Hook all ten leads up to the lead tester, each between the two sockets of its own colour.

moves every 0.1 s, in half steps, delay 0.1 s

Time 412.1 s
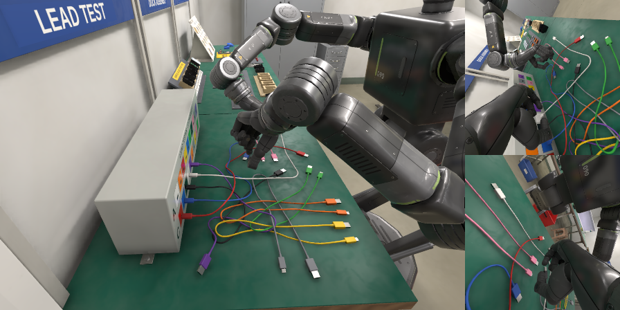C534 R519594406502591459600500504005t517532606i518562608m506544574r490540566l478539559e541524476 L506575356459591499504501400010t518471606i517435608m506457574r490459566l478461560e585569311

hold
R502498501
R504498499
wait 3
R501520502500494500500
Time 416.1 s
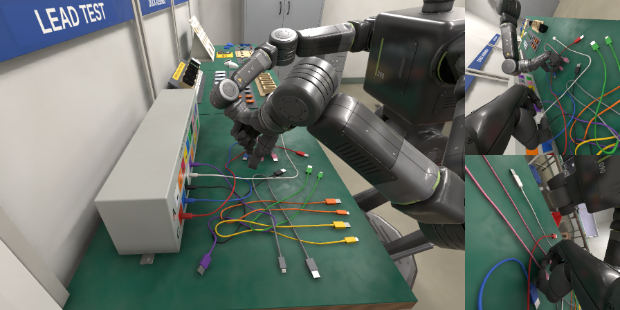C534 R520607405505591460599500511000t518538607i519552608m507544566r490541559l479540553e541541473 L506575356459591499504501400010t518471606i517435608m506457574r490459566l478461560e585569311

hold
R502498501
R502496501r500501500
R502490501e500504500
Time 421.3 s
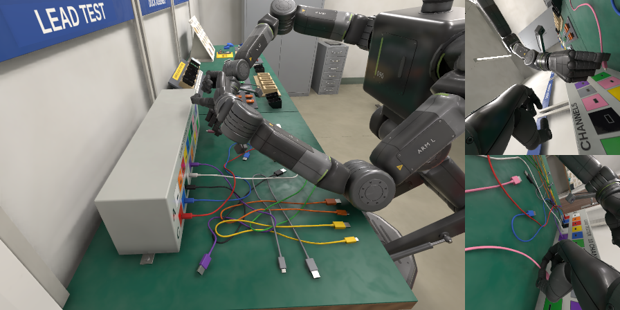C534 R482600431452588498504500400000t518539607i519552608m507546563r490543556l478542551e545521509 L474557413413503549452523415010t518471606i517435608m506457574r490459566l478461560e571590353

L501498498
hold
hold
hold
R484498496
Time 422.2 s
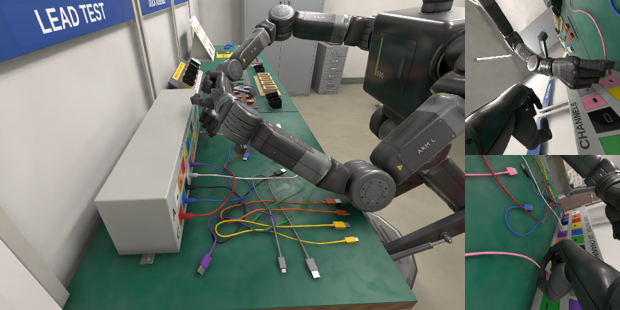C534 R476601430453588497505500400000t518539607i520552608m507546563r490543556l478542551e544526507 L473557412413503549453523415010t518471606i517435608m506457574r490459566l478461560e571590353

R491498498t502516490i503485489
R496496499
R496496499
hold
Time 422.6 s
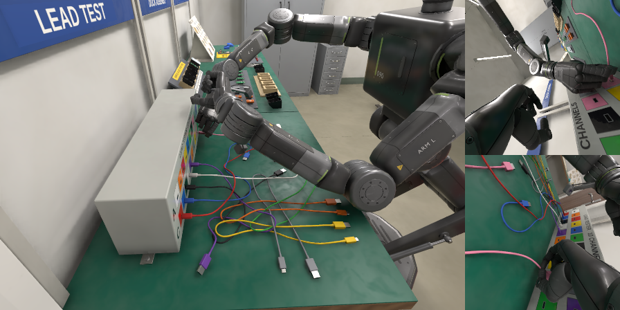C534 R474601429454589497506500400000t518539607i519552608m507546562r490543556l478542551e543529506 L473557412413503549452523415010t518471606i517435608m506457574r490459566l478461560e571590352

hold
Rt503519487i504482486
Rt503522484i505480483
Rt504524481i506477480
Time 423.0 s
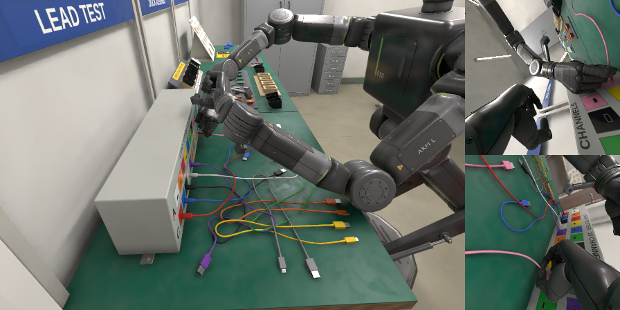C534 R474601429454588497506500400000t518539607i519551608m507546562r490543556l478542551e543529506 L473557412413503549452523415010t518471606i517435608m506457574r490459566l478461560e571590353

Rt505527478i507475477
Rt505529475i507474474
R500496500502502501500t506530474i508473473
R500494500506502505500
R499492498511502507500
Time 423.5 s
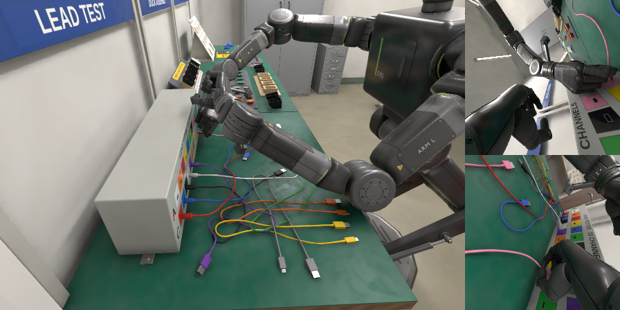C534 R474601429453588498506500400000t518541606i519551608m507545562r490543556l478542551e543529506 L473557412413503549452523415010t518471606i517435608m506457574r490459566l478461560e571590353

R498492499514502506500
R496492499519502507500
R496492499521500506500
R496492499521500506500
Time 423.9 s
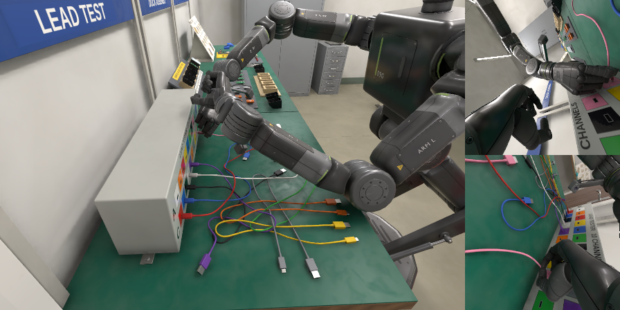C534 R474601429451587504505508400000t518541606i519551608m507545562r490543556l478542551e543522501 L473557412413502549452523415010t518471606i517435608m506457574r490459566l478461560e571590353

R494494502518500505500
R494494502514500504500
hold
hold
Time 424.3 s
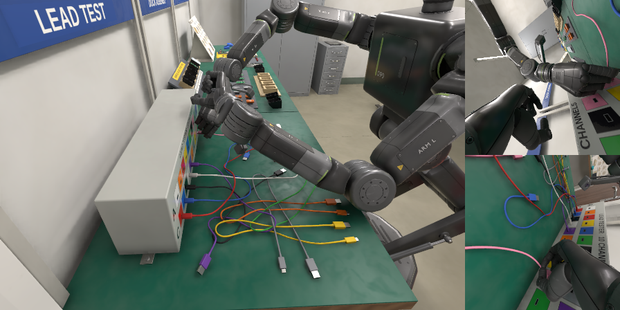C534 R473600429448584516504522402000t518541606i519551608m507545562r490543556l478542551e542517494 L474557412413502549452523415010t518471606i517435608m506457574r490459566l478461560e571590353

hold
hold
hold
hold
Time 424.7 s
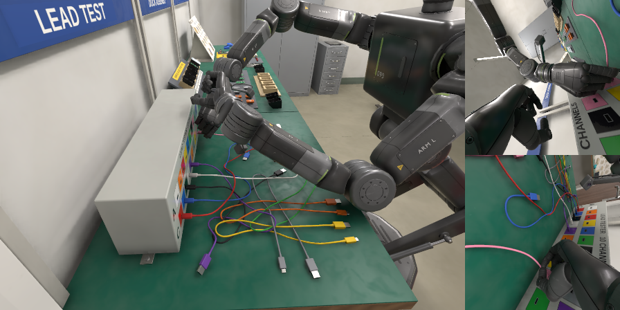C534 R473600430448583517504523403000t518541606i519551608m507545562r490543556l478542551e542517494 L473557412413503549452523415010t518471606i517435608m506457574r490459566l478461560e571590353

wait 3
R496494501497500503500
R494494502487500504500
R492496502475500506500
R491496505467500510500
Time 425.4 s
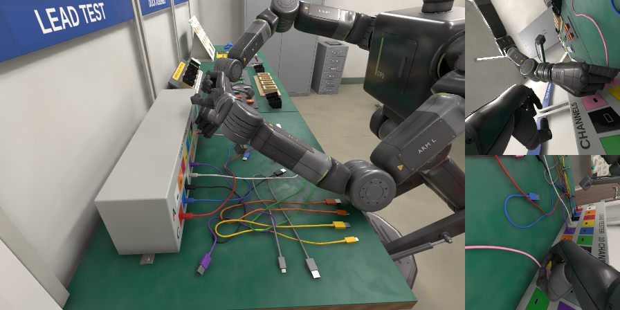C534 R473600429447584514504520402000t518541606i519551608m507545562r490543556l478542551e542517495 L474557412413502549452523415010t518471606i517435608m506457574r490459566l478461560e571590353

R487494506468500512500
R487494504479500513500
R486494502490500509500
R484492501498500507500
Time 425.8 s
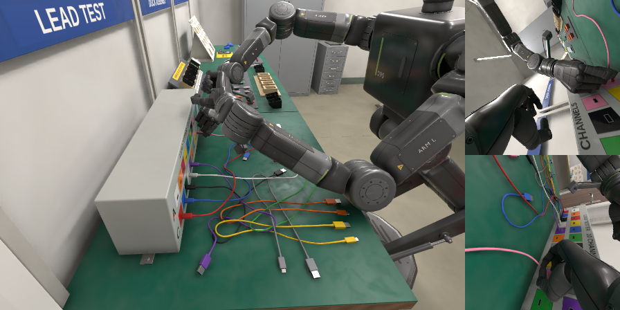C534 R472600429442582499504501400000t518541606i519551608m507545562r490543556l478542551e543525505 L474557413413503549452523415010t518471606i517435608m506457574r490459566l478461560e571590353

R484494501499500504500
R482492501
R484492503
R484492501i507473474
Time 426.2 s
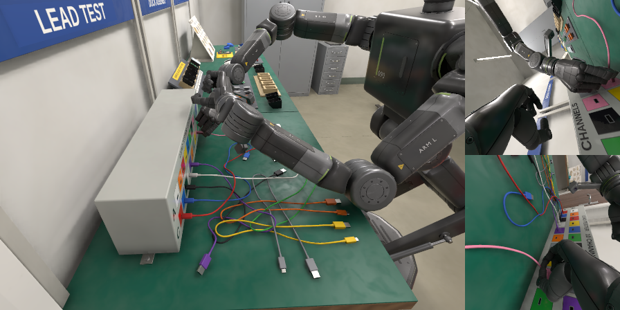C534 R472600430441581498504500400000t518541605i519551607m507545562r490543556l478542551e544525506 L474557413413502549452523415010t518471606i517435608m506457574r490459566l478461560e570590353

R484492496
hold
R484494496
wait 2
Le498496488
Le498486465
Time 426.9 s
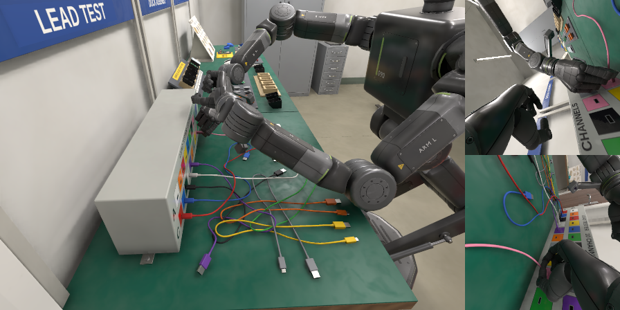C534 R472600430441580498504500400000t518541605i519551607m507545562r490543556l478542551e544525506 L474557413413502549452523415010t518471606i517435608m506457574r490459566l478461560e570590353

Rt505528476 Le497476449
Le498470444
Le497468449
Le496466451
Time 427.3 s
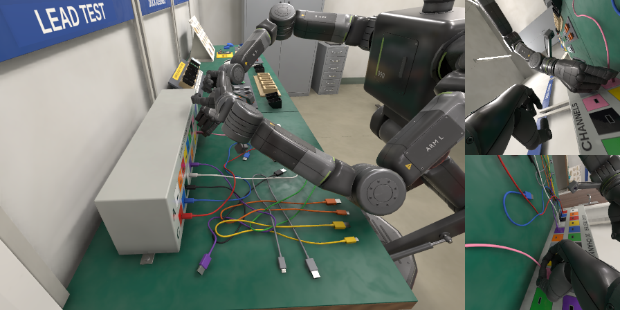C534 R472600430441580498504500400000t518541605i519551607m507545562r490543556l478542551e543525506 L474557413413503549453523415010t518471606i517435608m506457574r490459566l478461560e570586344

Le497472463
L499502498
hold
hold
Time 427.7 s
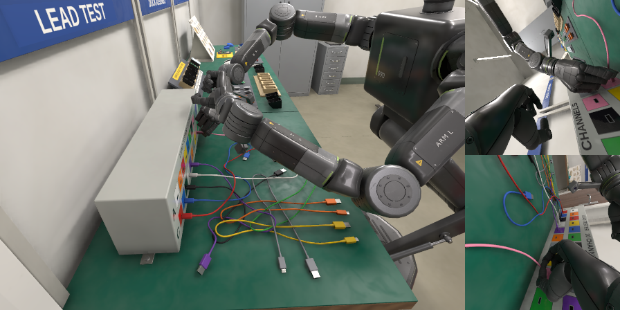C534 R472600430441580498504500400000t518541605i519551607m507545562r490543556l478542551e544525506 L474557413413502549453523415010t518471606i517435608m506457574r490459566l478461560e569581337

hold
hold
Re497498490
Re497486484
Re499480482
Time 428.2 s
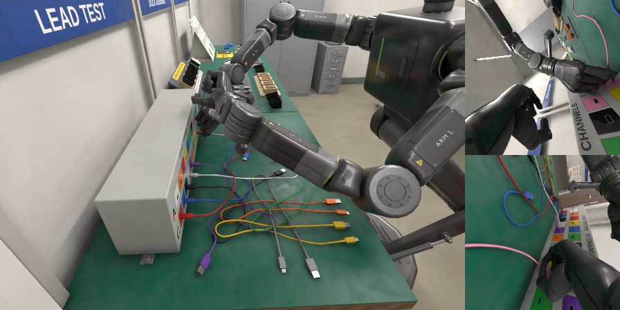C534 R472600430441580498504500400000t518541605i519551607m507545562r490543556l478542551e543525506 L474557413413502549452523415010t518471606i517435608m506457574r490459566l478461560e570581337

Re498482480
Re498484480
Re499486482
Re497492482
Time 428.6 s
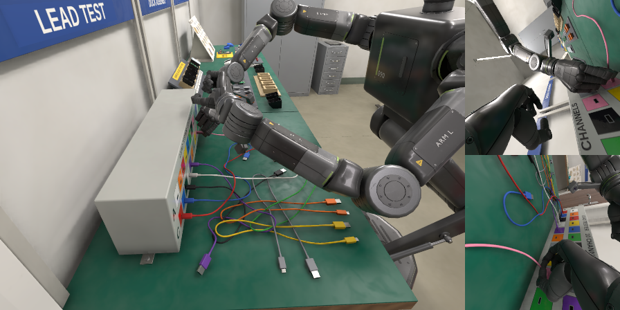C534 R472600430441580498504500400000t518541605i519551607m507545562r490543556l478542551e543520502 L474557413413502549452523415010t518471606i517435608m506457574r490459566l478461560e570581337

Re500490485
Re500490485
Re499490484
Re501486481
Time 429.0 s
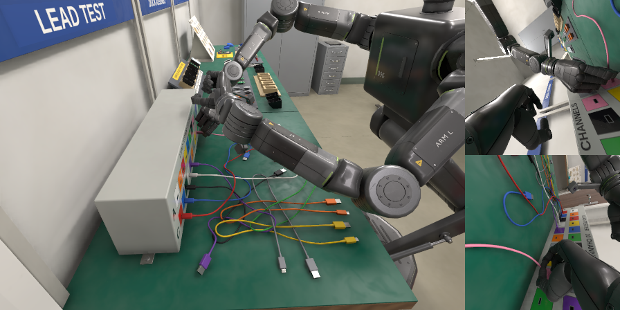C534 R472600430441581497505500400000t518541605i519551607m507545562r490543556l478542551e543518500 L474557413413502549452523415010t518471606i517435608m506457574r490459566l478461560e569581337

hold
Re499492484
Re497490478
hold
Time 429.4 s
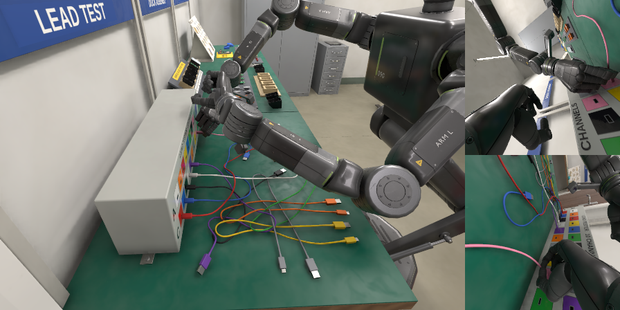C534 R472600430441580497505500400000t518541605i519551607m507545562r490543556l478542551e543516498 L474557413413502549452523415010t518471606i517435608m506457574r490459566l478461560e570581337

Re499488477
Re498488473
R487494500t505527477i507474476e499488477 L504500493499500498500
R496496501t503518487i504483486m500499504r500499502l500499501 L520506475498498492500
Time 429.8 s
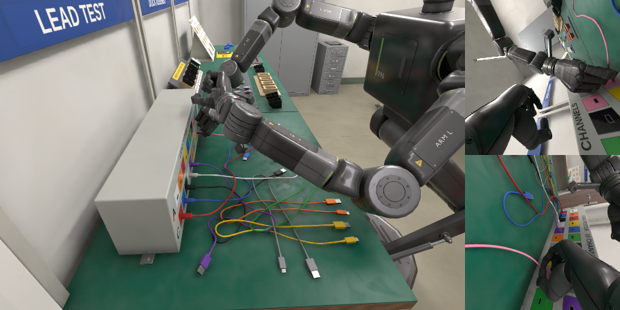C534 R472600430441580497504500400000t518541605i519551607m507545562r490543556l478542551e543513495 L474557413413502549452523415010t518471606i517435608m506457574r490459566l478461560e569581337

R503498503t500502497i500499497m500499506r500498507l501498505 L540510454495496485500
R505496503t500492501i499510500m500497508r500498506 L560514436492494480500
R507492502t500492501i499511500m499499507r500499507 L574516425489494476500
R511480501t500491502i499510502m499500505r500499505l500500502 L580518419488494474500
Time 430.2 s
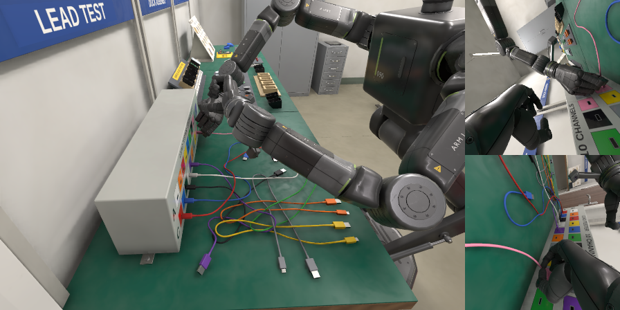C534 R472600430440580497504500400000t518539605i519554606m507544568r490541561l478540555e544512496 L480560404412512547457525413010t518471606i517435608m506457574r490459566l478461560e576579326

R515474502500504500500t500496501i499503501m500500502r500499503 L580516419489494472500
R518476505499510498500t500499500m500500502r500500501l500500502 L580518419489494472500
R522482504497518497500t500501500i500499500 L578518420489494472500
R526488503496528495500l500500502 L576520420487492472500
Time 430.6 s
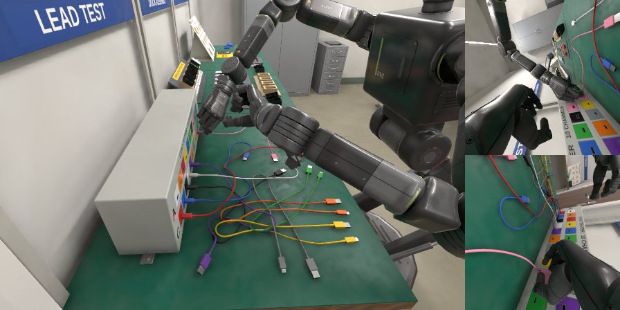C534 R474597430440580499502500400007t518531607i518563608m506543573r490540566l478540557e545509497 L494564390414529542464525410010t518471606i517435608m506457574r490459566l478461560e591570307

R530488503496534493500 L576520420487492472500
R535488504496538493500e506502527 L578518418487494472500
R535486504496538493500l501499501e503514530 L578518420489494472500
R535488506496540493500 L578518420489494472500
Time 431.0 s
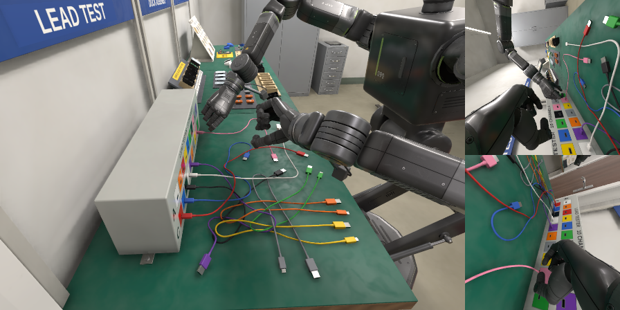C534 R480594431444583510480498402006t518532607i518562608m506543574r490540566l478540559e546508502 L511569371420550534475523406010t518471606i517435608m506457574r490459566l478461560e609557295

R535486506496540493500 L576518420487492472500
R535488506496538493500 L576520420487492472500
R535486504496538493500e498506499 L576520420487494472500
R535486504496540493500 L576518419489494472500
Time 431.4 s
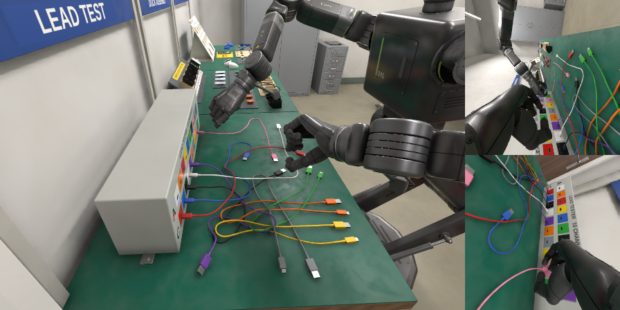C534 R487592432453586521454497411006t518532607i518562608m506543574r490540566l479539560e547510506 L527574355430567525484520403010t518471606i517435608m506457574r490459566l478461560e625535290

R535486504496540493500 L576518420490492474500
R535488504496540493500 L578518418488492474500
R535488504498540492500 L578518420487492472500
R535488504498540492500 L578518420487494472500
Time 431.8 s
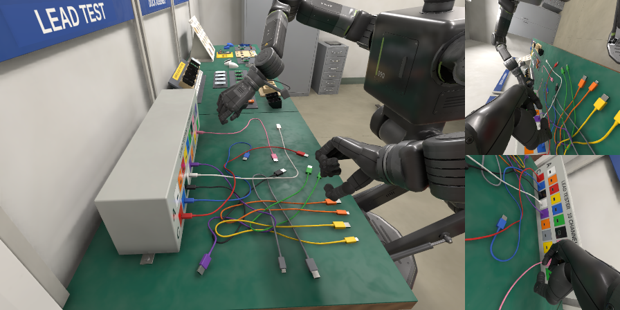C534 R494590433464589530432497427006t518532607i518562608m506543574r490540566l479539560e546510504 L543579338442580517492515401010t518471606i517435608m506457574r490459566l478461560e635512293

R535488504496538495500e500482473 L576520420489494472500
R535488504496538495500 L576520419489494472500e521460521
R532490503499540496500 L574518421487492472500e517464520
R530494501499540496500 L570518427488492474500
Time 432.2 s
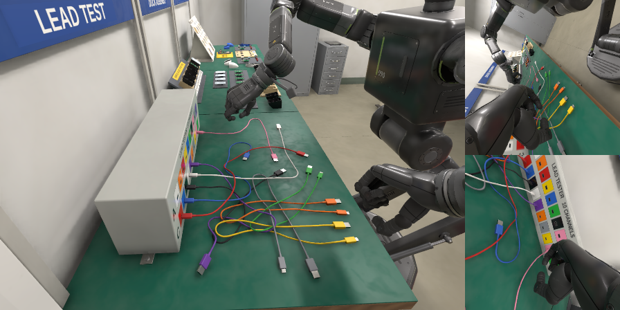C534 R501588434477591535415498448006t518532607i518562608m506543574r490540566l479539560e546508499 L559583321457590509498509400010t518471606i517435608m506457574r490459566l478461560e641501298

R527494500499540498500 L561514438489494476500
R527498500499540498500e491516469 L546512453492496481500
R525498501500540500500e488526468 L531506470495498489500
R525498499500540500500e490524466 L517502487498498494500
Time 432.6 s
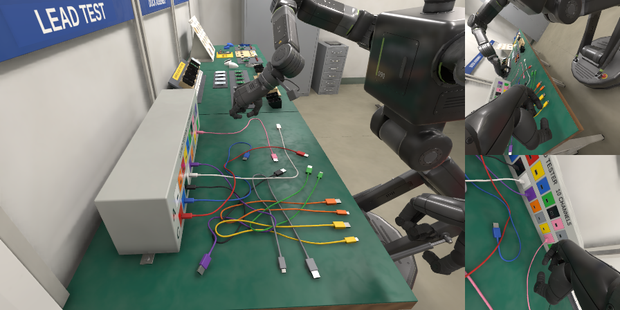C534 R507587434489591539404500474006t518532607i518562608m506543574r490540566l479539560e544508493 L571587308472596501504502400010t518471606i517435608m506457574r490459566l478461560e642496300

R525500499500540500500e493514462
R527498498500540500500
R525498501500540500500
R525498501500540500500e497508463
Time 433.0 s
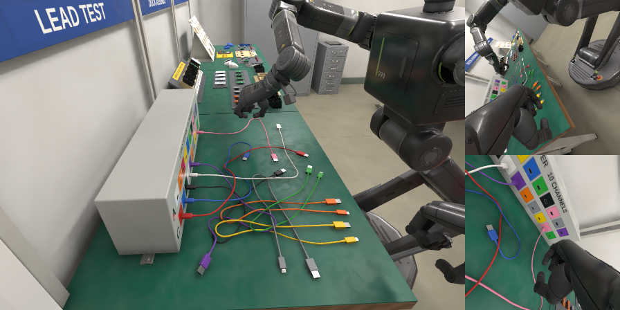C534 R513587433500591541400500501006t518532607i518562608m506543574r490540566l479539560e543512487 L573588306474597500505501400010t518471606i517435608m506457574r490459566l478461560e642496301

R525498501500540500500e501496462
R525498499500540500500e501498462
R525498499500540500500e500504466
R527500498500540500500
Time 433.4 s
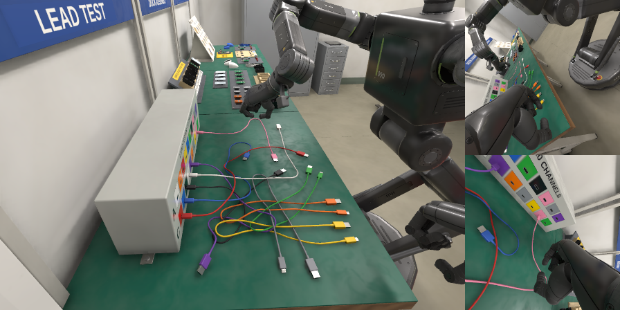C534 R518587433511591539404500529006t518532607i518562608m506543574r490540566l479539560e543512480 L573588306474597500505501400010t518471606i517435608m506457574r490459566l478461560e642496301

R527500500500540500500
R529500500499540498500e501504470
R532502501499540498500e502502472
R535502500500540500500e500510479
